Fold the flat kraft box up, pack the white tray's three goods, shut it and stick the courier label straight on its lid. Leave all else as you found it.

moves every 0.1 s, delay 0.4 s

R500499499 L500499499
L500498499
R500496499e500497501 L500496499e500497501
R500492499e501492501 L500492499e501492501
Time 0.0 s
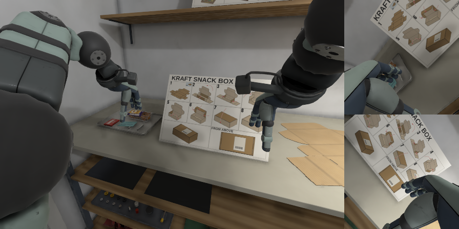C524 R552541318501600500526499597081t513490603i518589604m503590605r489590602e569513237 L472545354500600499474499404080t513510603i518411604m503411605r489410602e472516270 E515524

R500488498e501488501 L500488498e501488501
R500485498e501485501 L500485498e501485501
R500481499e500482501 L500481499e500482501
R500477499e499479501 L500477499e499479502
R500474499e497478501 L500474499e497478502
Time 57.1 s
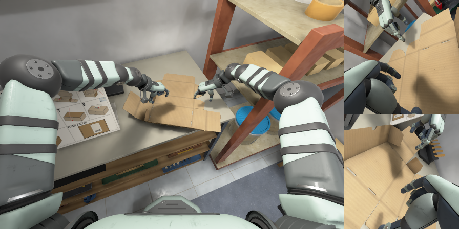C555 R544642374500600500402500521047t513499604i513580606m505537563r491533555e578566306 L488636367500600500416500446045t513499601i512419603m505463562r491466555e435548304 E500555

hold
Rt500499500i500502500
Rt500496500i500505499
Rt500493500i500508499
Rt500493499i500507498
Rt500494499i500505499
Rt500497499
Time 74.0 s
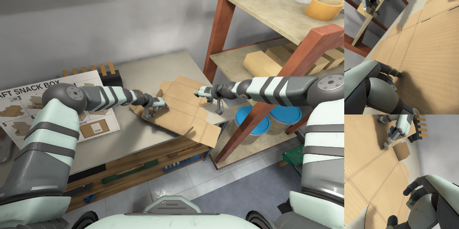C555 R545644374511594533414493550028t513511590i513567591m505536563r491534556e589555301 L488663368504600504416505445057t510509603i512415605m505464562r491466555e437570308 E500555

L501507496498499500500
L502507496499499500500t511487502
hold
hold
L501506496500496498500t509487503
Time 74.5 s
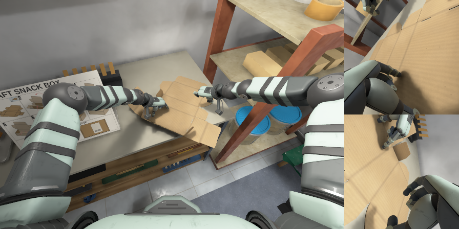C555 R545644374512594533413493550028t513511590i513567591m505536563r491534556e589555301 L488663368502600502417503445056t511508604i512415605m505464562r491466555e438569308 E500555

L500506497500493498500
L500506498500491498500t507488502
L501506498501491498500t507488502
L501507498501491498500
L501507498501491498500
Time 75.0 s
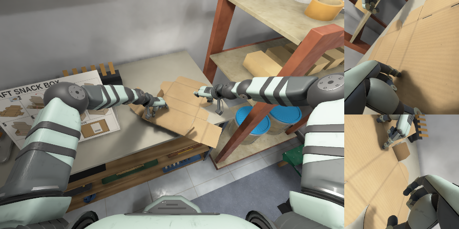C555 R544644374511594533413493550028t513511590i513567591m505536563r491534556e589555301 L488663368501600502418502443055t515507604i512415605m505464562r491466555e438569309 E500555

L501507498501491498500
L502507498500491498500
L502507498500491498500
L502507497501491499500
L501508497501494499500
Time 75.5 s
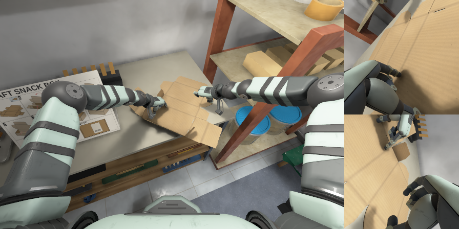C555 R545644374512594533413493550028t513511590i513567591m505536563r491534556e589555301 L487663369501600502428502431054t513507604i512415605m505464562r491466555e438568309 E500555

L502509497
Lt508488503
hold
hold
hold
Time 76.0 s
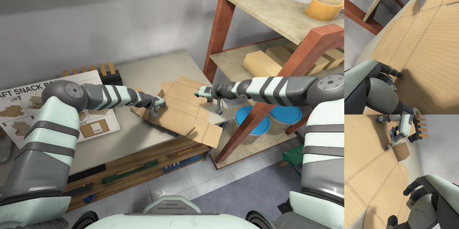C555 R545644374511594533413493550028t513511590i513567591m505536563r491534556e589555301 L487663370501600502437502422055t512507604i512415605m505464562r491466555e438567309 E500555

R490499488498510502500 L501507496502499498500t509488503
R480498476496521505500 L501506496503499497500
R475496470496526506500 L501505496503500496500
R475496470496526506500 L501504496503500497500
R476497471496525506500 L501505496t509488502
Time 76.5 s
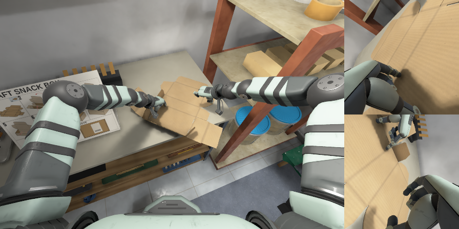C555 R545644374511594533413493550028t513511590i513567591m505536563r491534556e589555301 L487664370501600502437502422055t512507604i512415605m505464562r491466555e439568309 E500555

R477498471496525506500
R476498470496526506500
R476498470496526506500e466501511
R476498470495526506500
R477498471495526506500 Lt508489502
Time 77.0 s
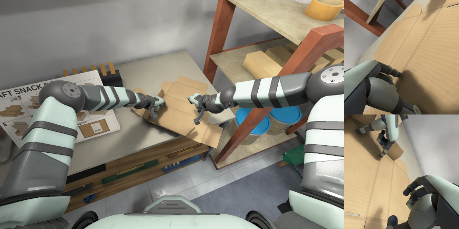C555 R533642360513597521443490582028t513511590i513567591m505536563r491534556e585550301 L487663370503600505437505422054t513506605i512415605m505464562r491466555e437567308 E500555

R477498470496526506500
R477498470496527506500e448499502
R478499470496527506500e446492496
R480503473496525505500e447492492
R488516483497518503500e459499493 Lt508490502
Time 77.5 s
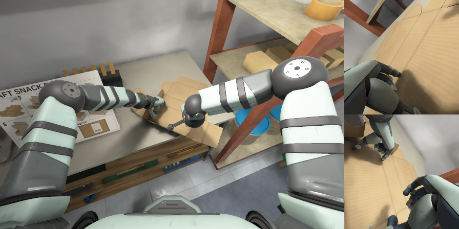C555 R519641343508599508492493599028t513511590i513567591m505536563r491534556e567550306 L487663370503600505437505422054t513506604i512415605m505464562r491466555e437567308 E500555

R496527495498510502500e475511498 Lt508490502
R502529504e488518502
R505527508e497518504
R506523510e502519505
R506520510 Lt507490502
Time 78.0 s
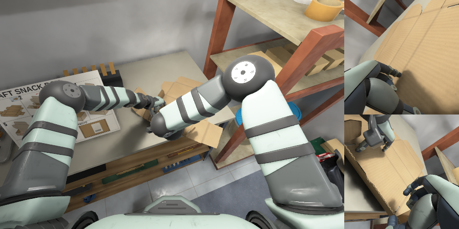C555 R509645331501600501532499595028t513511590i513567591m505536563r491534556e541548305 L487663370503600505437506422053t513505605i512415605m505464562r491466555e438568309 E500555

R507513511
R507505511501498501500
R508501511501494501500
R508500511500492500500
R508500511500491500500 Lt507491502
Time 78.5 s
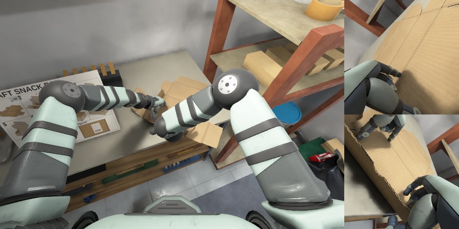C555 R511658335501600500533500594028t513511590i513567591m505536563r491534556e538557306 L487663370503600505437505422054t513506604i512415605m505464562r491466555e437567308 E500555

R508500511500490500500
R508500511500490500500
R507499512500490501500t499500500
R507499513500490501500
R506500512500491500500 Lt506493501
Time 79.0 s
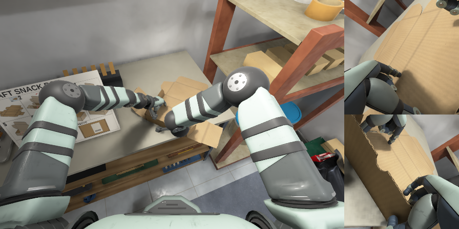C555 R514658341500600500523500597028t513511590i513567591m505536563r491534556e544557307 L487663370503600505437506422054t513506605i512415605m505464562r491466555e437567308 E500555

R503500507501494500500 Lt505494501
Rt500501500 Lt504495501
Lt504496501
Lt504497501
Lt503498501
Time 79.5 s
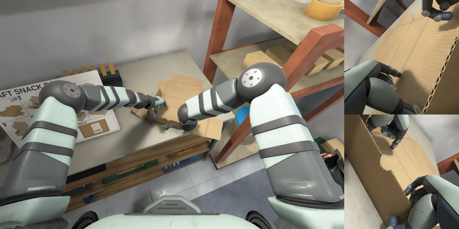C555 R517659347501600500504500600029t513510591i513567591m505536563r491534556e551555308 L487663370503600505438506422051t515503605i512415605m505464562r491466555e437567308 E500555

L500506496
L500504496501500499500t503499500
L499502497t503500500
R500499500t501501499 L500501497t503501500
L500501497
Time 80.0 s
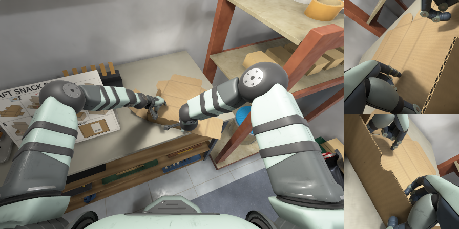C555 R517659347500600501503499600029t512511591i513567591m505536563r491534556e552554308 L488663370504600505438506422051t514503605i512415605m505464562r491466555e437567308 E500555

Rt501501499 Lt502502499
Lt501502499
Lt501503499
Lt500503499
Lt500503499
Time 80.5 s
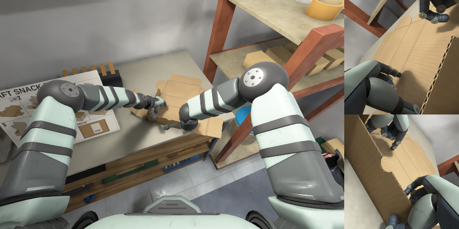C555 R517658347500600500503500600028t513512590i513567591m505536563r491534556e552554307 L488662369504600505438507422051t515503605i512415605m505464562r491466555e437567308 E500555

Rt500499500 Lt500503499
R501500500500499500500 Lt499503499
R502500503500497500500
R503499506500495500500t499499500
R503499508500493500500
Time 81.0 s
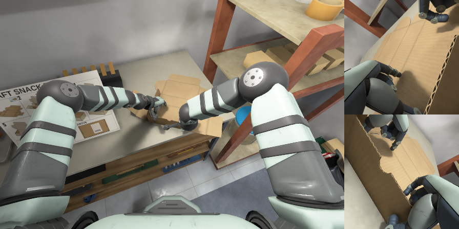C555 R517658347500600501503499600027t513512590i513567591m505536563r491534556e552554307 L488663369504600505438507422053t514505604i512415605m505464562r491466555e436567308 E500555

R503499505500495500500 Lt499501499
R501498495500501500500
R498497486500506500500 L500498499t499499500
R497495483500508500500 L500493499t499497501
R498491484500507500500 L501489498500503500500
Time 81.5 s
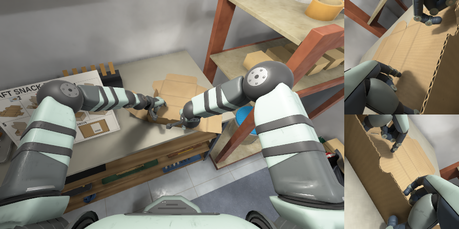C555 R518658349500600500496500600028t513511590i513567591m505536563r491534556e554554307 L488663369504600505438507422055t514507604i512415605m505464562r491466555e436567308 E500555

R499481486500502500500 L503490497500509501500t500499501
R501471490500497500500 L506494497499514501500t500501501
R506468494501493500500 L507498496499516501500
R511472498502488501500e530479492 L507500496499516502500
R519481505503482501500e545487492 L506501496499516502500
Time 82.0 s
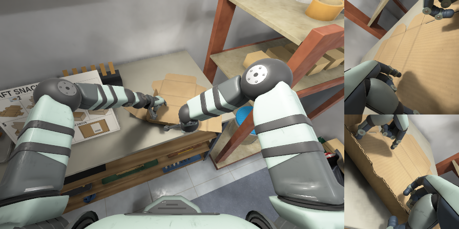C555 R518656344500600500504500600028t513511590i513567591m505536563r491534556e552552307 L488661368504600505437507423054t512506604i512415605m505464562r491466555e436565307 E500555

R527489510505477501500 L506501496498514502500
R530494513507475501500 L504500497499508501500
R530495514507475501500
R530495514507475501500
R526495512506478501500
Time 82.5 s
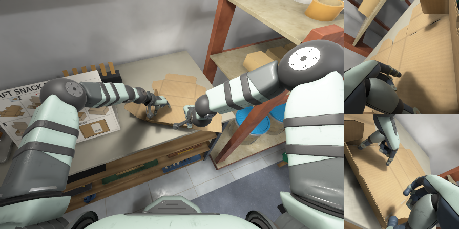C555 R523642343499600504483496598028t513511590i513567591m505536563r491534556e565540302 L491660367502600502416503446054t512507604i512415605m505464562r491466555e439566308 E500555

R515497506504487501500
hold
hold
hold
hold
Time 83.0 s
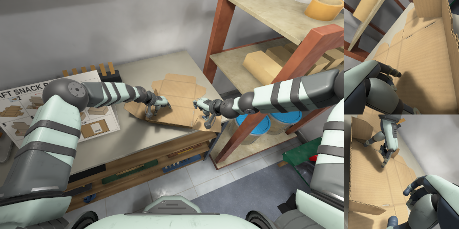C555 R537640350494599513445485582028t513511590i513567591m505536563r491534556e589542295 L491660366502600501414502449054t512507604i512415605m505464562r491466555e439566308 E500555

hold
R499499498 L500499498
hold
hold
R499501499 L499500498
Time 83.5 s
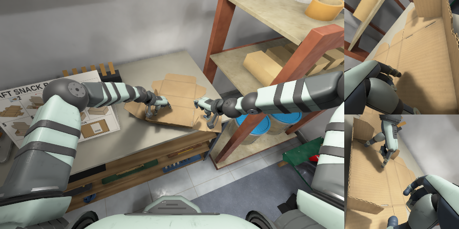C555 R538640350493599514444485581028t513511590i513567591m505536563r491534556e591543294 L491660366502600501414502449054t512507604i512415605m505464562r491466555e440566308 E500555

R499512499500499500500 L500505498
R498525499 L500510498500501500500
R498532500500499501500 L500513498
R497532501500498501500 L500513498500501500500
R495530503499496502500 L500509498
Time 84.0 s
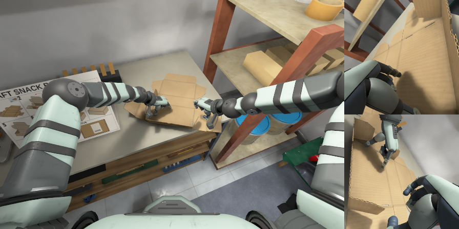C555 R537641350493599514444485581028t513511590i513567591m505536563r491534556e591543295 L491660366502600501414502449054t512507604i512415605m505464562r491466555e439566308 E500555

R493527506499494503500e495530509 L498508497
R495517506499495502500e498521505 Lt501496501
Lt501495501
Lt501494502
R499499499
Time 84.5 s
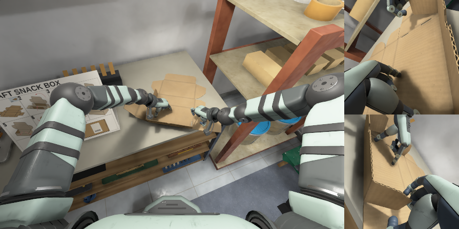C555 R535657352490599512440484578028t513511590i513567591m505536562r491534556e588556301 L492664367501600502413502451058t512510603i512415605m505464562r491466555e441570309 E500555

Lt501493502
hold
R499499501 Lt502493502i501500500
Lt501495502i501501501
Lt500492502i500506502m500500499
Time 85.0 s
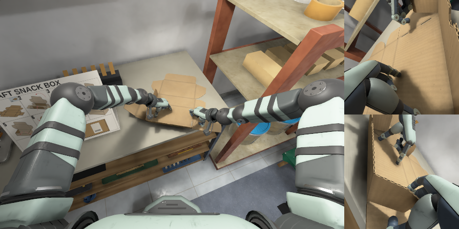C555 R535660353489599511438484577028t513511590i513567591m505536563r491534556e588561302 L492664367501600501413502451057t512509604i512415605m505464562r491466555e441570309 E500555

Lt500490502i500509502m500500497r500500498
Li500509502
Lt500486503i500513502m500500497r500500498
R494500503499497501500 Lt501485503m500500497r500500498
R484500509496490503500 Lt500489503i500508502r500500498
R476500511494485504500 Lt501492502i501504501m500500497r500500498
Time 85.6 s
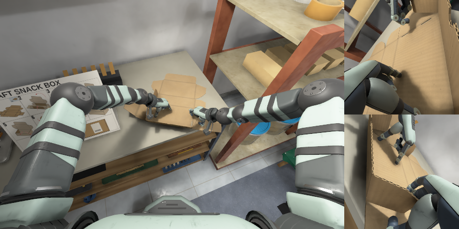C555 R535660353489599511438484577028t513511590i513567591m505536563r491534556e588560302 L492664367501600501413502451056t512509604i512416605m505463561r491466555e441570309 E500555

R472500508493483504500 Lt501495502i501502501r500500498
R471501502492482503500 Lt501493502i501503501r500499498
R472501495491482501500 Lt500488502i500507501m500499499
R474500490491483499500t501500500 Lt500483503i500512501m500499499r500499498
R478501487492485498500 Lt500482503i500513501m500499498r500499498
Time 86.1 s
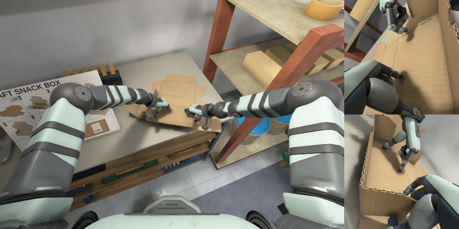C555 R529660356484599505429485569028t513511590i513567591m505536563r491534556e584563305 L492664367502600502413502451054t512508604i512419606m505463557r491466551e441570309 E500555

R482501486493487497500 Lt501485503i501510502
R486502486495489496500t501501500 Lt501490502i501505501r500499498
R491501490497492496500 Lt501493502i501502501r500500499
Lt500495501i500499500
Lt500496501i500497499m500501502r500501502
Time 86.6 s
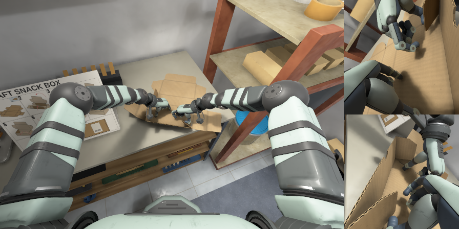C555 R514660352486597483410495543029t513511591i513567591m505536563r491534556e572567308 L492664367502600502413503451053t512507604i512421606m505462554r491464548e441570309 E500555

hold
Lm500501503r500501503
R500500499t500499500 Lt500497501i500497499
Li500496499m500500502r500501502
R498500498499500499500t499499500 Lt500497501m500500502r500501502
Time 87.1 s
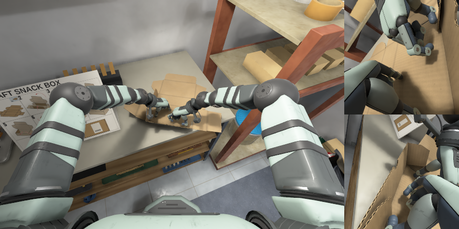C555 R512661349492597478406500535028t513512591i513567591m505536563r491534556e566567309 L492664367502600502413502451053t512507604i512422607m505463554r491464548e441570309 E500555

R498500500500501499500 Lt500495502i500498500
R506497509503507502500 Lt501490502i501503500r500499500
R516493518506514506500 Lt501487503i501508501m500500498r500499498
R523486519509517506500 Lt501484503i501512502
R526480514509517504500 Lt500487503i500510502r500499498
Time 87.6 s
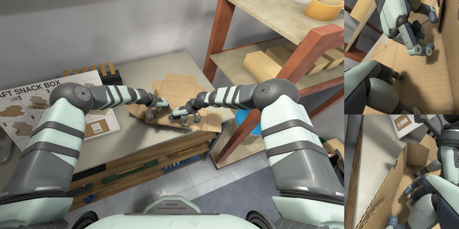C555 R511661348492597477406501535028t513511591i513567591m505536563r491534556e566566309 L492664367502600502413502451053t512508604i512422607m505463557r491466551e441570309 E500555

R525472509509516501500 Lt500489502i500507501m500500498r500499498
R525469507508514499500 Lt500490502m500500498
R527477513510506495500 Li501504501r500500498
R530491522512498492500e508495496 Lt501491502i501502500m500499498
R530504530514491490500 Lt501492502i501500500r500500499
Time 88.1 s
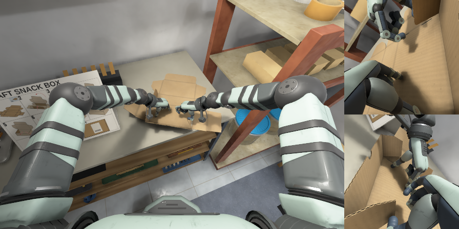C555 R521654356482598493419489557029t512511591i513567591m505536563r491534556e576562307 L492664367502600502413503451050t512506605i512422607m505463556r491464549e441570309 E500555

R530513533514487489500 L498509497t501494502i501499500
R529515534514485488500 Lt500495502i500498500m500500501r500500501
R528516532514486489500 Li500499500
R523519527511489491500 Lt500493502
R516522520508492494500 Lt500494502m500500501
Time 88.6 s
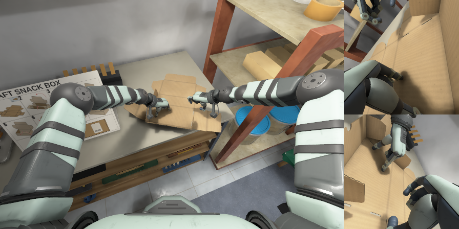C555 R536648368493599515417485554029t512511591i513567591m505536563r491534556e583555303 L492664367502600502413502451051t512507604i512423607m505462553r491464547e441570309 E500555

R508522511505495496500 Lt500496501i500498499m500500502r500501501
R502521504 Lr500501502
R499520501 Lt500492502i500503501
R499519500 Lt501487503i501507501r500499500
R499512499 Lt501489503i501504501m500500498r500499499
